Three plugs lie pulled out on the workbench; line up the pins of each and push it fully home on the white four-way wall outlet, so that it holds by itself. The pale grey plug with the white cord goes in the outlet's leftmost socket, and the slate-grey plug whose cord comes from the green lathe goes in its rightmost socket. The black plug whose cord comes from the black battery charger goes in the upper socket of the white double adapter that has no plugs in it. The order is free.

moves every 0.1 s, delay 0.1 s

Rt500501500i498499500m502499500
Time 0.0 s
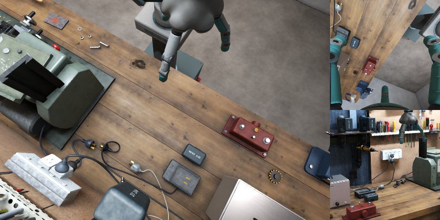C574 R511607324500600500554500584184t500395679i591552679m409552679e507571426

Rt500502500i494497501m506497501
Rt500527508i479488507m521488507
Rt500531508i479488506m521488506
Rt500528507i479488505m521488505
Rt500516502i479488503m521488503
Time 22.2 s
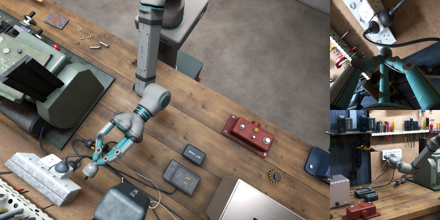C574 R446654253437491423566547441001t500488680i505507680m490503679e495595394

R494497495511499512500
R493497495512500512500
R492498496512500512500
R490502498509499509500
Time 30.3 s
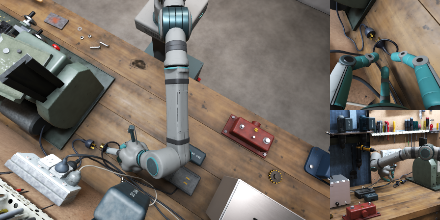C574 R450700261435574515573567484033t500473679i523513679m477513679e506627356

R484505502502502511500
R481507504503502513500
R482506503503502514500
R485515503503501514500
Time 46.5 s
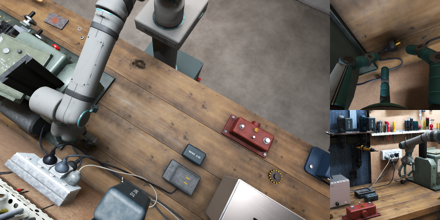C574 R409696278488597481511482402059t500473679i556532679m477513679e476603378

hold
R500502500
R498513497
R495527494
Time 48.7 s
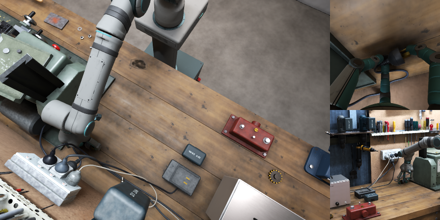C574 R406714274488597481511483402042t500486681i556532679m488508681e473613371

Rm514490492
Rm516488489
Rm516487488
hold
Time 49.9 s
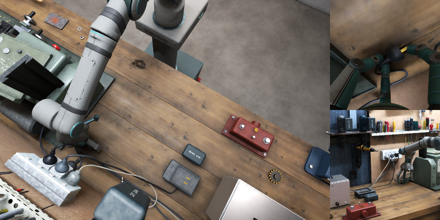C574 R412712273502598479498479402042t500485681i556532679m490507680e471614371

R530498496495506491500
R530499496495505491500
R530499496496505491500
R530499496496506491500
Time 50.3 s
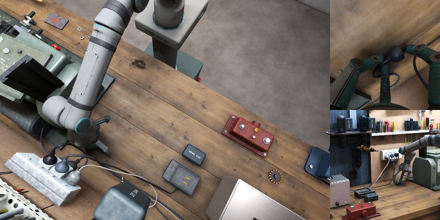C574 R426712271513595471487473405042t500485681i556532679m490507681e474609374

R530499496495506491500
R527499497493506490500
R523499498491506489500
R521500500490506488500
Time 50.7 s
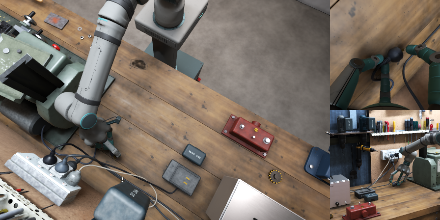C574 R438711269523588459473466410042t500485681i556532679m489507681e476605378

R522499500490507488500
R522499499490507488500
R520499499489507489500
R518500500488506490500m501499499
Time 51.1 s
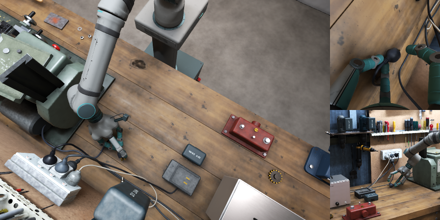C574 R448711268532576443456458420041t500486681i556532679m489506680e476602383

R515499500488504491500
R508499501493502494500
hold
hold
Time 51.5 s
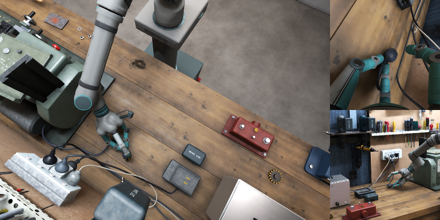C574 R452710268535566434449454427041t500486681i556532679m489507680e476601385

R501500499
R501500498499501499500
hold
hold
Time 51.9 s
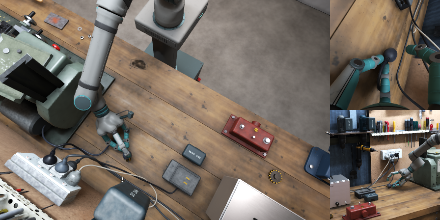C574 R452710267535565433448454428041t500486681i556532679m489506680e475602385

hold
R507500500494502497500
R513500500489504493500t500501499
R509500501492503495500
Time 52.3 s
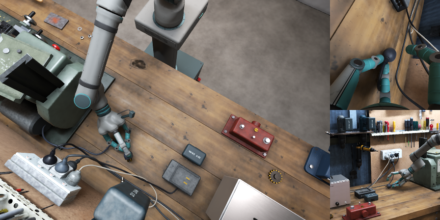C574 R455710267536558427444451434041t500486681i556532679m489506680e475602387

hold
Rt500501500
hold
hold
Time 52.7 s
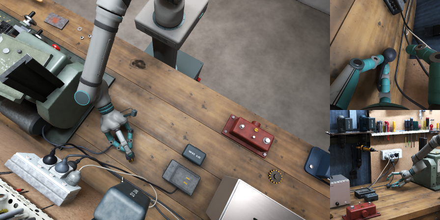C574 R456710267536556425443449435041t500486681i556532679m489506680e475602387

hold
Ri490494500
Ri491495503
Ri492495504
Ri492495503m502499499
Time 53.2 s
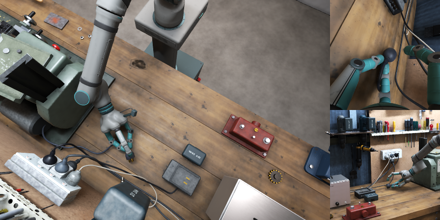C574 R456710267536556425443450435036t500486681i549528680m489506680e475602387

Ri490494502
Ri488493500
Ri487493499
Ri486492498
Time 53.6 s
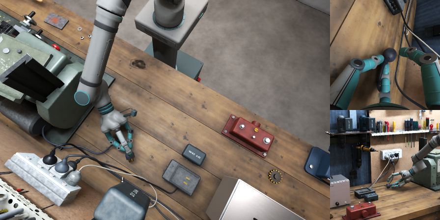C574 R456710267536556425443450435027t500486681i539522683m489507680e475602387

hold
hold
hold
Ri491495498m501499498
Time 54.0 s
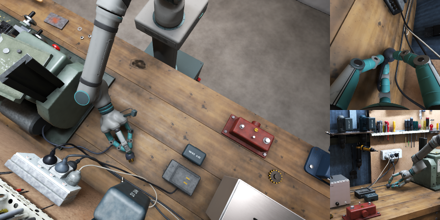C574 R456710267536556425443450435019t500486681i527515681m489507680e475602387

Ri491495501m501499497
Ri491495500
Ri490494498m502498496
Ri489493497m504498497
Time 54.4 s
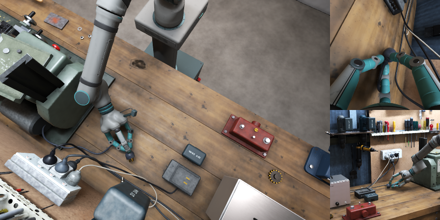C574 R456710267536556425443450435013t500487681i519511682m488507679e475602387

Ri487492495m506497497
Rt500501499i487493495m508497498
Ri485492493m510497499
Rt500502499i485492491m511499499
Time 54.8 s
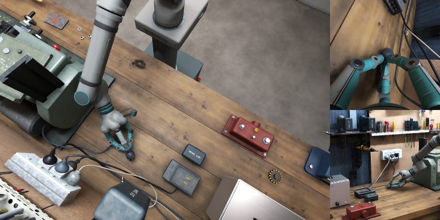C574 R456710267536555425443449435008t500486681i512506680m487505679e475602387

Ri484493490m512500498
hold
hold
hold
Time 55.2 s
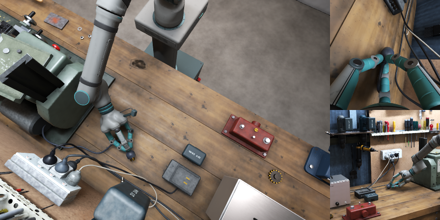C574 R456710267536556425443450435007t500484681i511505680m489506682e475602387

hold
R500491500
R501483501
R502480502
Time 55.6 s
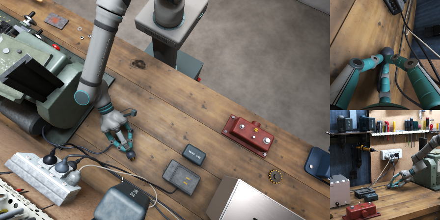C574 R456707267536555425443449435007t500484681i511505679m489506682e476600388

R503481503
R503481504
R502482504
R501490502
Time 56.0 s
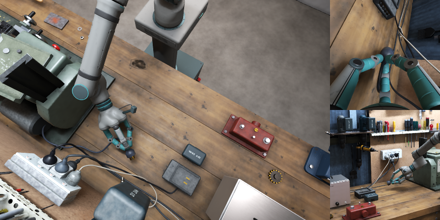C574 R457699269536556425443449435007t500484681i510505679m489506682e478596392

hold
hold
hold
hold
R501491503498505494500
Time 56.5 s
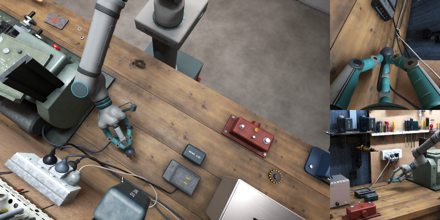C574 R457698269536556425443450435007t500484681i510504679m488506682e479595393

R502482507497509489500
R502478508496511487500
R502477508496511487500
R500476509496511487500
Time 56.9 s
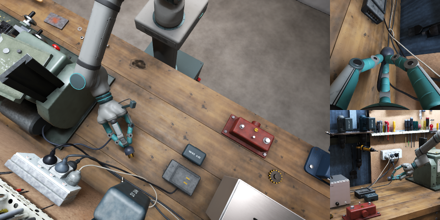C574 R458690271533546418427457447007t500484681i510504679m489506682e481591400

R499475510496511487500
R497476510496510487500
R495476510496510487500
R495477510496511487500
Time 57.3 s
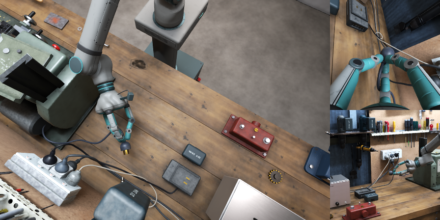C574 R456679276526535410412471463007t500484681i510504679m489507682e484587408

R493477510496511488500
R491478511496511488500
R490479511496511487500
R488481510496511487500
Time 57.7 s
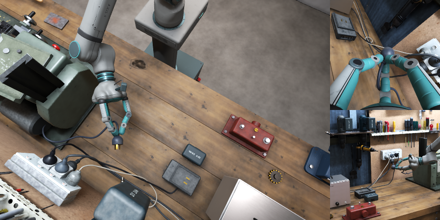C574 R453668280516526405403487480007t500484681i510504679m489508682e488583416

R487482509496511487500
R486483508497511487500
R484484508497511487500
R482486507496511488500
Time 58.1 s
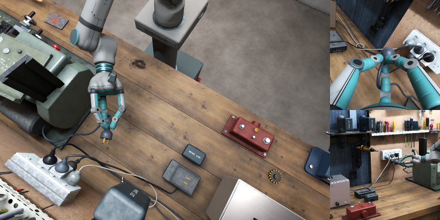C574 R446660284504518402400507497006t500484681i509504679m489508682e491581422

R481488505496511488500
R480489503496512487500
R479490502496512487500
R478493500496511488500i511507506m492496500
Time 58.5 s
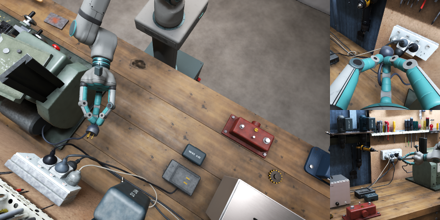C574 R436655286489513401405526514000t500485681i502500674m493510681e493581424

R477495498497511488500i509507505m494497499
R477497495497511488500i508506505m497496498
R485498496498507493500i503502501m502499497
R495500499499503498500m502499498
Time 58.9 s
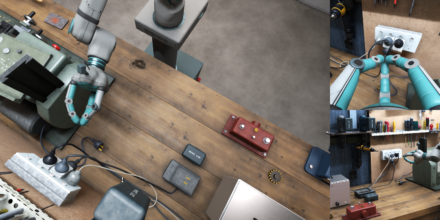C574 R426653285476511403414544526006t500488680i510506679m488506680e491581423

Rm501500499
hold
R500500500t500497499i505503500m495503500
Rt500489498i509505500m491505500
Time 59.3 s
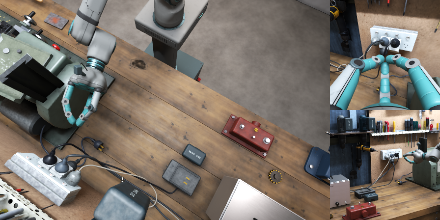C574 R426653285475511404415544527005t500488680i511506679m490506679e491581423

Ri509505500
Rt500489500i509505500m491505501
Ri509505499
Ri510505500
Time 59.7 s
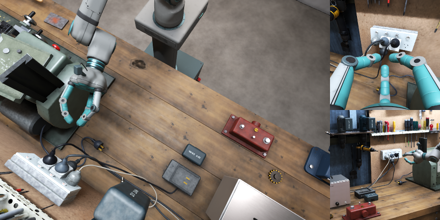C574 R426653285475511404415544527028t500476678i520512678m480511679e491581423

Ri511506501m498501500
Ri513507502
Ri513508501
Ri513508501
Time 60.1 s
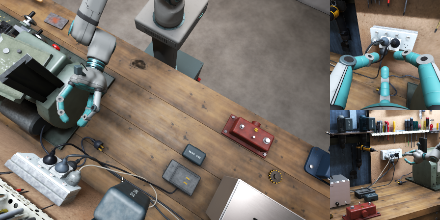C574 R426653285475511404415544527041t500474679i533519679m477513679e491581423

Ri513508500
Ri514508500
Ri513508499
Ri509505499
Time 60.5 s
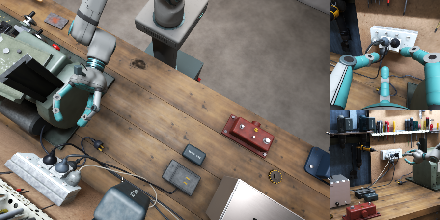C574 R426653285475511404415544527053t500474679i549528680m477513679e491581423

R501501500503497503500
R504503500507492508500
R505504499509489510500
R505505499510489511500
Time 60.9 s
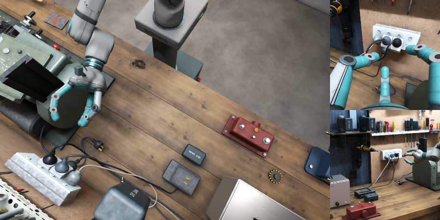C574 R427654285482515403409535523058t500474679i556532679m477513679e490581422

R506506499510489511500
R506506499510489511500
R506507498510489511500
R506506498509489510500
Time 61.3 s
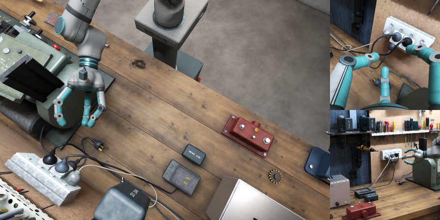C574 R430657284495528404402516510058t500474679i556532679m477513679e489579420

R505507498510489510500
R504508498510489511500
R505507498510489511500
R505508498510489511500
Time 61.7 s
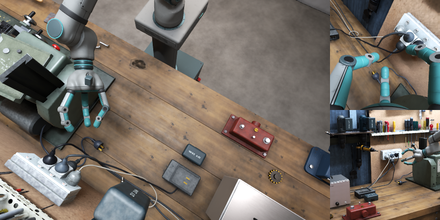C574 R433661284505542409400500494058t500474679i556532679m477513679e488579417

R503508497509489511500
R503509497509489511500
R502509497510489511500
R502509497510489511500
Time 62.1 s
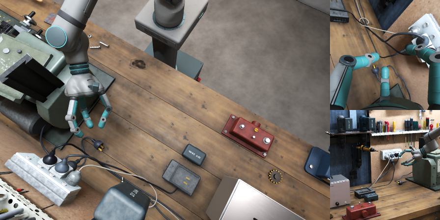C574 R434665283512556418404485476058t500474679i556532679m477513679e487579413

R501510497510489511500
R501510497510489511500
R500510497509489511500
R499510496509489511500
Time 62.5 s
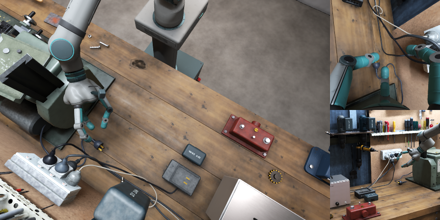C574 R435670282515570430414474456058t500474679i556532679m477513679e486581407

R498511497510490511500
R498512497509490511500
R497512496509489511500
R496511496509489511500
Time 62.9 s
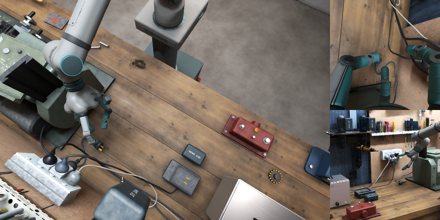C574 R434676281513581443428468439058t500474679i556532679m477513679e485584400

R495512496509489511500
R495513496510489511500
R494514496510489511500
R492514496509489512500
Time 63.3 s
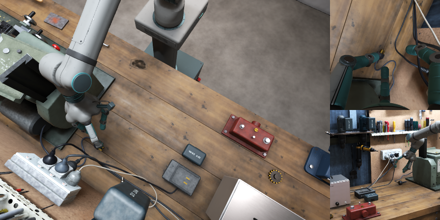C574 R431682280507591458446468422058t500474679i556532679m477513679e484588393

R492514496509489512500
R491514496509490511500
R490515496509490511500
R489515497509489511500
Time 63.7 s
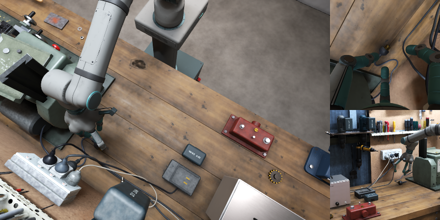C574 R427689278497596472465473410058t500474679i556532679m477513679e483593385

R488515496509489511500
R487516496509489511500
R491512497506492508500
R496504499502497504500
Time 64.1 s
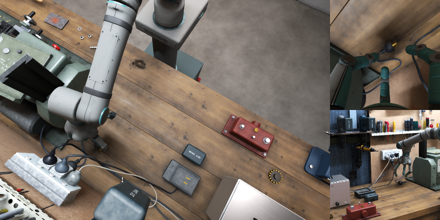C574 R421696277485598484485482403058t500474679i556532679m477513679e483599378

R499500500
hold
hold
R498510499500501500500
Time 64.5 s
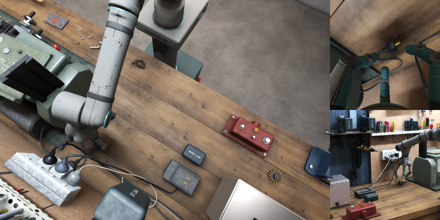C574 R420696277483597485487482402058t500474679i556532679m477513679e483599378

R495524497500502500500
R493533496500502500500
R493532495
R495525496
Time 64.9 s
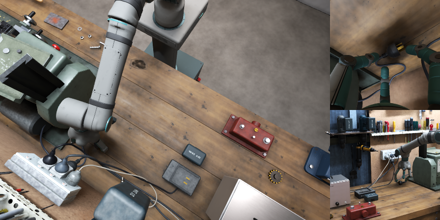C574 R418707276483597485484483403058t500474679i556532679m477513679e481603375

R497517498
R498509499
R499505499
R499502499
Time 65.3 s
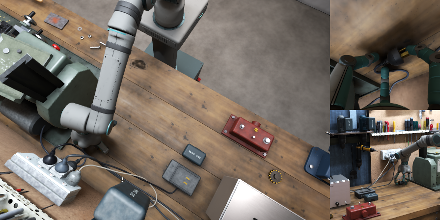C574 R417714275483597485484482403058t500474679i556532679m477513679e480607372

R500502500
hold
Rt500498501
Rm504498500
Rt500510501m509495500
Rt500511501
Rt500510501m509495500
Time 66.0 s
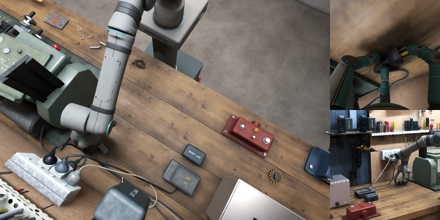C574 R417714274483597485484482403049t500481680i556532679m483510679e480607372

Rt500505500m508495499
Rt500503500
Rt500502500m509495498
Rm510494497
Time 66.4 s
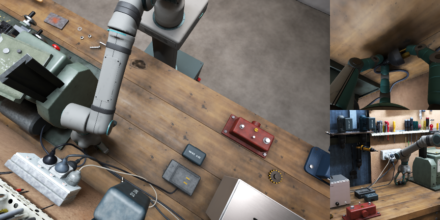C574 R417714275483597485484482403043t500485680i556532679m488507680e480607372

Rm511494497
Rm513492494
Rm515491490
Rm512491491
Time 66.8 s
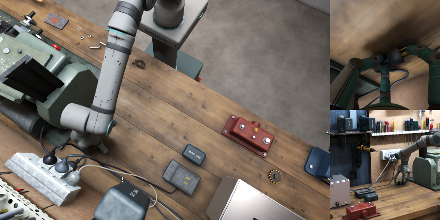C574 R417714274483597485484482403041t500485681i556532679m490506682e480607372

Rm509493493
Rm505492494
Rm498499500
R499500501499503495500t500501499m499499500
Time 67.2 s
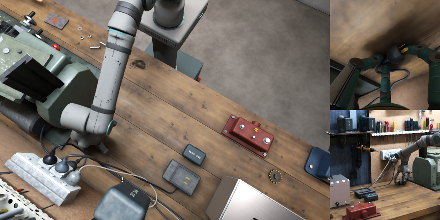C574 R417714274483597485484482403040t500485681i556532679m492506679e480607372

R499496501497506489500
R509495499495506488500t500501500
R522495495493504490500m502498499
R529497495493503491500m502499499
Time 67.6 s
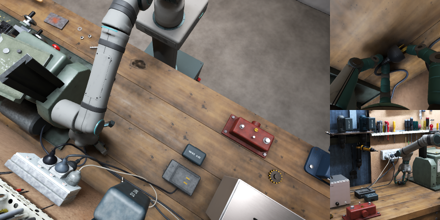C574 R422712274497598479474479406041t500484681i556532679m491507680e478606373

R531498495492503491500
R531498495492504491500
R531499495493504491500
R529499495492503491500
